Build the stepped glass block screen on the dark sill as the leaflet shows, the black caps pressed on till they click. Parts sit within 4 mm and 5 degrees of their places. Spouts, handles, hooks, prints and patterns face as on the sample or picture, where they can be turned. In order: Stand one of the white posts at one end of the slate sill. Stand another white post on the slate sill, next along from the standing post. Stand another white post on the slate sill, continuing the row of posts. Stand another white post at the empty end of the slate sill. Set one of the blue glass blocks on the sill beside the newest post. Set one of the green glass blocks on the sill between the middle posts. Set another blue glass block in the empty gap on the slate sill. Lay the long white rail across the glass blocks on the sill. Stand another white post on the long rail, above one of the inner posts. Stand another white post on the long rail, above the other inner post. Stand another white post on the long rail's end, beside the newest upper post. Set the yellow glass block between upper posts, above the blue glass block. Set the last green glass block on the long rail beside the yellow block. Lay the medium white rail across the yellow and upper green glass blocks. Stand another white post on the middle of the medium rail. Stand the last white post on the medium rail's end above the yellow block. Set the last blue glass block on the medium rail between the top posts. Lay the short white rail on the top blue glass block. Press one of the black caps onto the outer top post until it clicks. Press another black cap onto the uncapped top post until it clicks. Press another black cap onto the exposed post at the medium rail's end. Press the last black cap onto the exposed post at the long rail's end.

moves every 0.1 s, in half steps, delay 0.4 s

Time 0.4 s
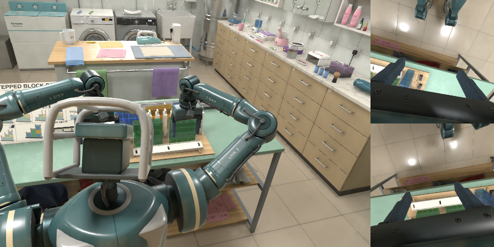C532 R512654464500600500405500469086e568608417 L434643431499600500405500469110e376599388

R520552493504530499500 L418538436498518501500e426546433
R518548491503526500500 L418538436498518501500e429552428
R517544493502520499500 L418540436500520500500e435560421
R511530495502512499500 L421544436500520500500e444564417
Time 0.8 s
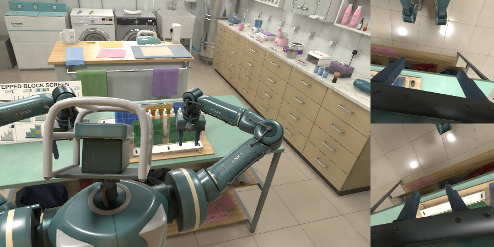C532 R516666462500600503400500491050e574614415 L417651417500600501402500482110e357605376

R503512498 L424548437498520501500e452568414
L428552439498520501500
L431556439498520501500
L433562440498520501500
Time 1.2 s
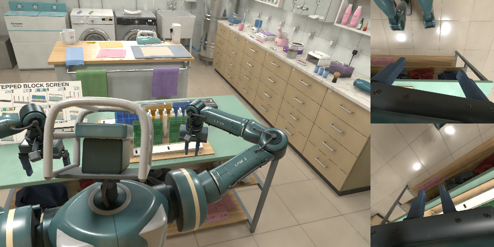C532 R520676461501600505400500508029e579622414 L399659403500600501400500496110e342617360

L439568441500522500500
L447568447500522500500
L466544468498514501500
L487516489
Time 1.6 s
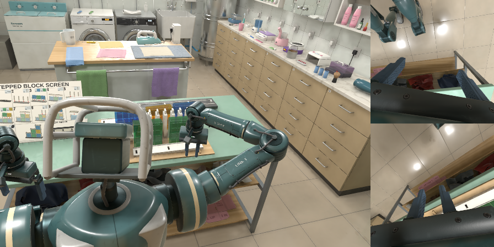C532 R520676460501600505400500509029e580623414 L385669391500600501400500509110e333634340

hold
L500498500500500500500
hold
hold
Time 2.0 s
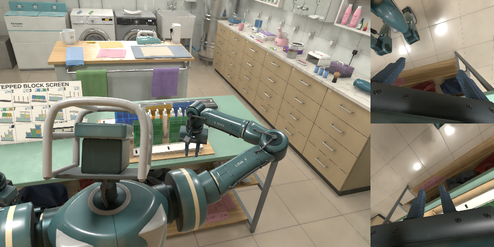C532 R520676460501600505400500509029e580623414 L374683380500600500403500524110e334650320

R508510497500506500500
R520526493500514500500
R530538490503522500500
R536546488503530500500e528570484
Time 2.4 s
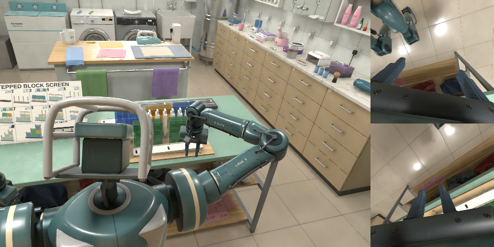C532 R520676460501600505400500509029e580623414 L374683380500600500403500524110e334650320

R535550487503534498500e523552478
R535550487503534498500e513502463
R533548488503530498500e505468459
R533542488503526498500
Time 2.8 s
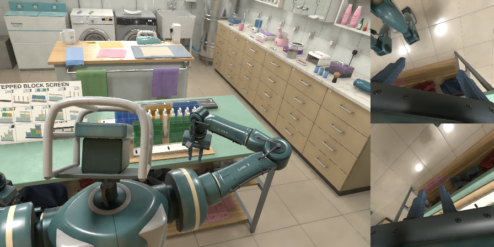C532 R524683459501600506402500521029e583630412 L374683380500600500403500524110e334650320

R523530491502516499500
hold
hold
R500500500
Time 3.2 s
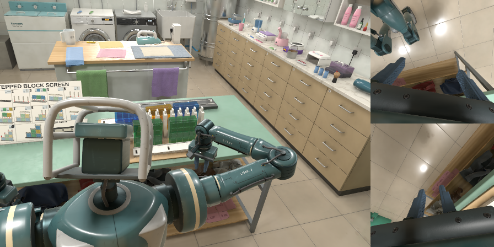C532 R531693456504600508410500543029e587633405 L374682380500600500403500524110e334650320

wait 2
R500494500 L500494500
R500484500e500486503 L500486500e500484500
R500474500e500472503 L500474500e500472500
R500466500e500462503 L500466500e500464500
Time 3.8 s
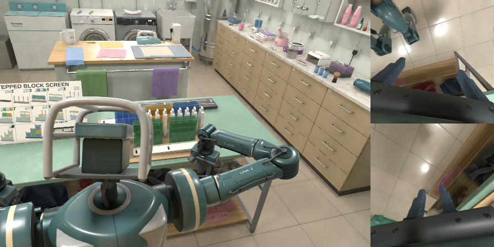C532 R533696455504600508412500548029e587630402 L374683380500600500403500524110e334650320

R500458500e500458500 L500458500e500458500
R500448500e500454500 L500450500e500452503
R500442500e499454498 L500442500e500450503
R500450500e500456500 L500450500e500454503
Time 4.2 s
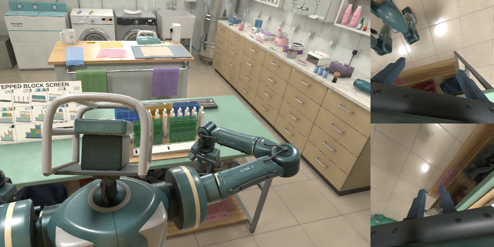C532 R533692456504600508412500548029e587627402 L374679380500600500403500524110e334647320

R500454500e500456500 L500454500e500454500
R500458500e498456501 L500458500e500456500
R500460500e498456501 L500460500e500458500
R500462500e500458500 L500460500e500460500
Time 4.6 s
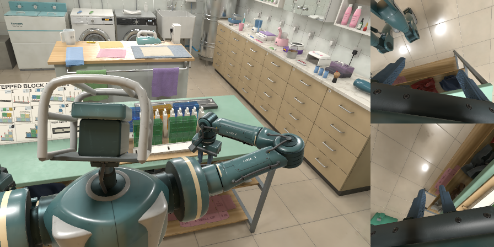C532 R533681456504600508412500548029e587617402 L374668380500600500403500524110e334637321

R500458500e500460500 L500458500e500458500
R500458500e500458500 L500460500e500458500
R500460500e500458500 L500460500e500458500
R500458500e500458500 L500458500e500458500
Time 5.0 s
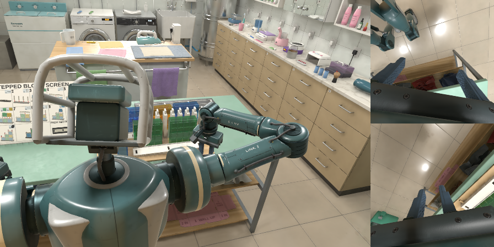C532 R533672456504600508412500548029e586607402 L374659380500600500403500524110e334627321

R500458500e500458500 L500458500e500458500
R500458500e500458500 L500458500e500458500
R500460500e500458500 L500460500e500458500
R500460500e500458500 L500458500e500458500
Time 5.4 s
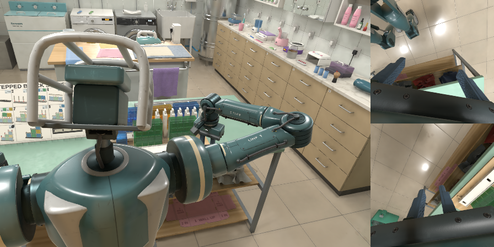C532 R533663456504600508412500548029e586598402 L374650380500600500403500524110e334618321

R500458500e500458500 L500458500e500458500
R500456500e500458500 L500458500e500458500
R500460500e500460500 L500460500e500458500
R500462500e500460500 L500460500e500458500
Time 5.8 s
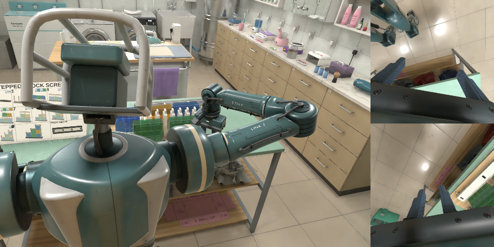C532 R533655456504600508412500548029e587589402 L374641380500600500403500524110e334609321

R500466500e500460503 L500464500e500462497
R500472500e500462503 L500474500e500466497
R500482500e500476503 L500484500e500478497
hold
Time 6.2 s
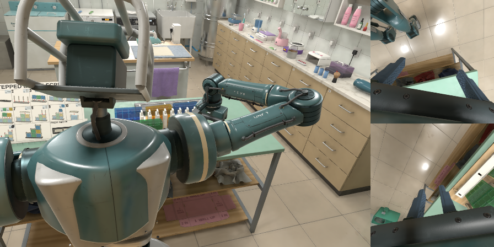C532 R533644456504600508412500548029e586580402 L374631380500600500403500524110e334600321

hold
hold
hold
hold
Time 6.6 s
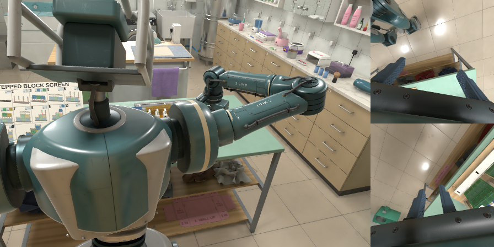C532 R533638456504600508412500548029e587572402 L374625380500600500403500524110e334593320

B500499501
B499497503
B498495505
B497493508
B497491510
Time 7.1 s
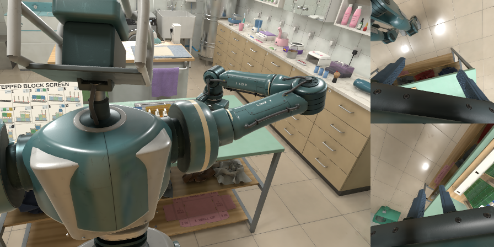C532 R533638456504600508412500548029e587572402 L374625380500600500403500524110e334593320

B497488512
B496486514
B495484516
B494483518
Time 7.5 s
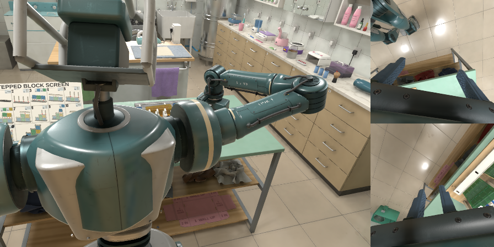C532 R534638457504600508411500546029e588572404 L376625379500600500403500522110e336593318

B494481520
B493479522
R500500500 B493477524
B492475525
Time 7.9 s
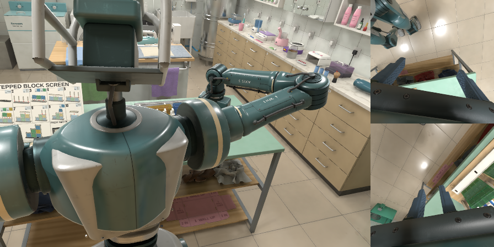C532 R535638460504600508410500543029e592572410 L381625376500600500402500518110e344593313

B492473527
B491472529
B491470531
B491469532
